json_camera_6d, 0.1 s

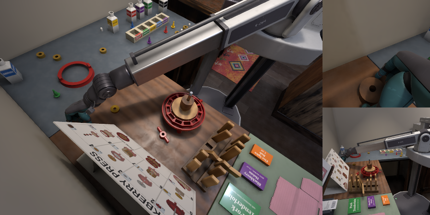R -338 79 639, -15 83 54, -98 -18 0, 33, tips 15 11 122, 15 82 123, 6 36 87, -9 31 79, -18 32 70. Base. Camera 641, 10 -52 -85
{"arm": {"position": [-0.338, 0.079, 0.639], "rotation": [-0.094, 0.532, -0.841, -0.984, -0.178, -0.003], "gripper": 0.033, "thumb": [0.015, 0.011, 0.122], "index": [0.015, 0.082, 0.123], "middle": [0.006, 0.036, 0.087], "ring": [-0.009, 0.031, 0.079], "little": [-0.018, 0.032, 0.070]}, "base": [0.000, 0.000, 0.000]}

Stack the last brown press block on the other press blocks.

{"arm": {"position": [-0.338, 0.081, 0.644], "rotation": [-0.094, 0.532, -0.842, -0.984, -0.179, -0.003], "gripper": 0.032, "thumb": [0.015, 0.011, 0.122], "index": [0.015, 0.080, 0.123], "middle": [0.006, 0.036, 0.087], "ring": [-0.009, 0.032, 0.078], "little": [-0.018, 0.032, 0.070]}, "base": [0.000, 0.000, 0.000]}
